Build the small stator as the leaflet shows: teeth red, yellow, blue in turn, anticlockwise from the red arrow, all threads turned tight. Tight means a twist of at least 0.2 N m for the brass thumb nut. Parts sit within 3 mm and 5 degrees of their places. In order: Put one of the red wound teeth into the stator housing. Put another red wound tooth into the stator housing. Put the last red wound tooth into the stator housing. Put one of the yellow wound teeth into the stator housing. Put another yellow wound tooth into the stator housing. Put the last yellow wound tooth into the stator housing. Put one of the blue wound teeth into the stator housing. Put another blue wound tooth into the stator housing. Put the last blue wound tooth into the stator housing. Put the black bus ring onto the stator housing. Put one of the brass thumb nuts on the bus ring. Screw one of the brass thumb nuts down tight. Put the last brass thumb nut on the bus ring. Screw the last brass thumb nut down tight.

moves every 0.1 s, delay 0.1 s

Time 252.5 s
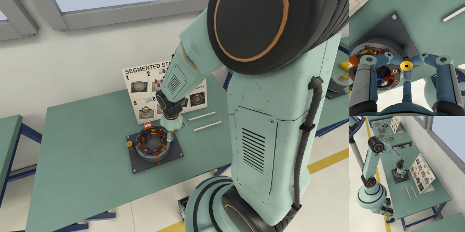C555 R498651331501600500576499435021t500481632i516509632m485510632e525514293

R500500500500476500500t500496500i503502500m497502500
R500500500500464499500i502501499
R500500500500454499500t500499500
R500500500499449500500i502501500m498500500
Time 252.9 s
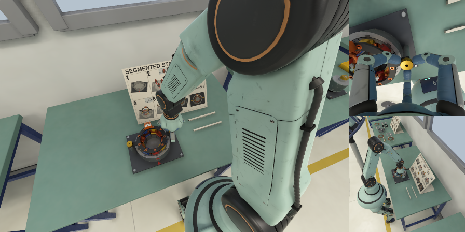C555 R497651331501600501593499464028t500477632i519511632m482512632e525514293

R500500500499448500500t500499500
R500500500500449499500
R500500500500449499500m499500500
R500500500499448499500
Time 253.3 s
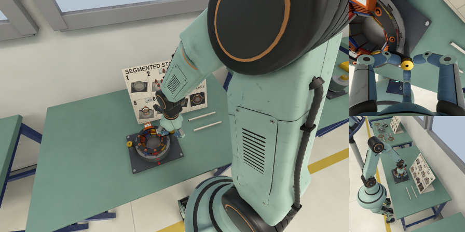C555 R497651331501600501587498549031t500476632i520512632m480512632e525514292

R500500500499449499500
R500500500499448500500
R500500500499448500500
R500500500500448499500
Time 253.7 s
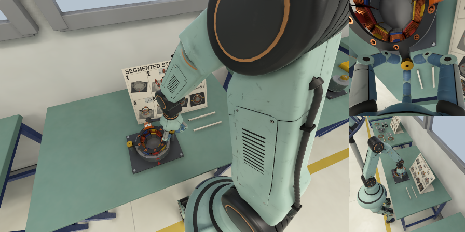C555 R497651331501600501536499593032t500476632i520512632m480512632e525514293

R500500500500448499500
R500500500499449499500
R500500500499448499500
R500500500499447500500
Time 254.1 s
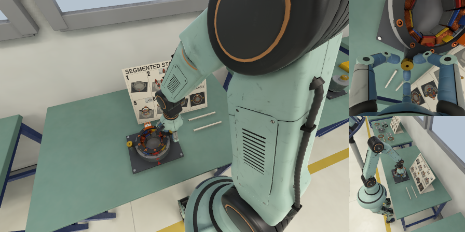C555 R497651331501600501451500587032t500476632i520512632m480512632e525514293

R500500500499449500500
R500500500500448499500
R500500500500448499500
R500500500500448499500
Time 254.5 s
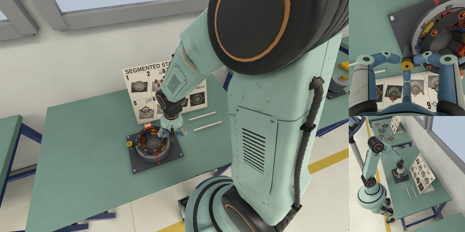C555 R497651331501600501407501536032t500476632i520512632m480512632e525514293

R500500500499448499500
R500500500499448499500
R500500500500448500500
R500500500500448500500
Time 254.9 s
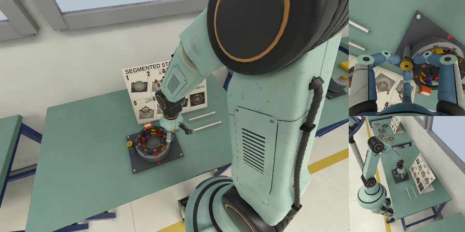C555 R497651331501600501409501459032t500476632i520512632m480512632e525514293

R500500500500449499500
R500500500499448499500
R500500500499448499500
R500500500500448499500
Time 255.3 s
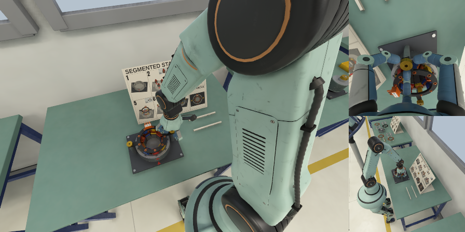C555 R497651331501600500464501407032t500476632i520512632m480512632e525514293

R500500500500450499500
R500500500500459500500
R500500500500471500500
R500500500500485500500
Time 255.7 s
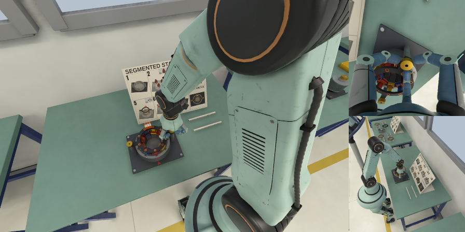C555 R497651331501600501535500406032t500476632i520512632m480512632e525514293

R500500500500495500500
hold
hold
R500500500500502500500t500505500i496498500m504498500
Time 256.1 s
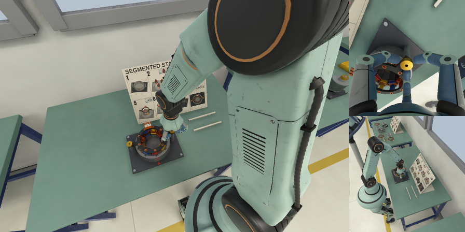C555 R497651331501600501548500412032t500476632i520512632m480512632e525514292

R500500500500504500500
R500500500500513500500i496498500m504498500
R500500500500524500500t500499500i496498500m504497500
R500500500500537501500i498499500m504497500
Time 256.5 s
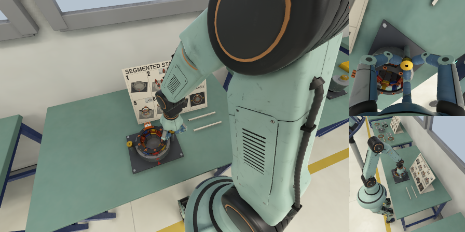C555 R497651331501600501540500408024t500480632i517510632m483510632e525514292

R500500500500548501500t500502499i496498498m504497498
R500500500500552500500t500509495i488493491m511493491
R500500501501554500500t500515491i482489485m518488484
R500500501501554501500t500515490i481489484m519487482
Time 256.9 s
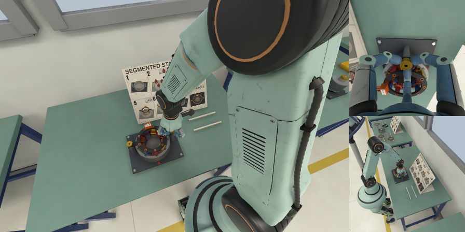C555 R497651331501600500465501406021t500480632i515509632m485510632e525514293

R500499501501553501500t500514491m518487484
R500499501500554501500i482490486
R501499500500554501500
R501499500500553501500
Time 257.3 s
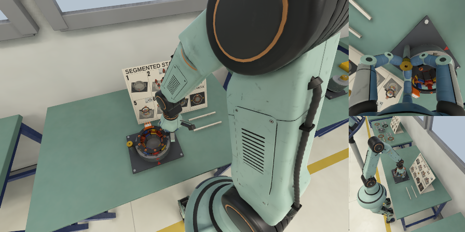C555 R497651331501600501412501452019t500481631i514508631m486510631e525515293

R501499500500554501500
R501498500501555501500
R501498500501554500500
R501499500500553501500
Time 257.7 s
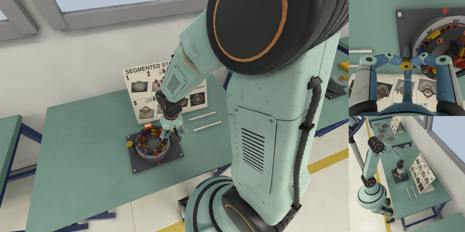C555 R497651331501600501409501541019t500481631i514509631m486511632e525515293

R501499499500554501500
R501498499501555501500
R501498499501552501500
R501499499500541501500
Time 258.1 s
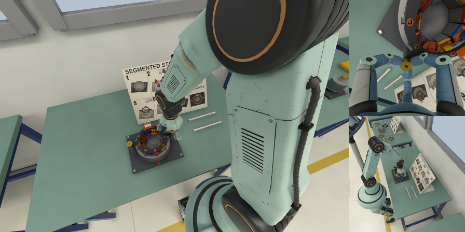C555 R497651331501600501458500591019t500481631i514509631m486511632e524515293

R501499499500530500500i482490486m517485484
R501498499501526500500
R501498498501525500500
R501498498500524500500
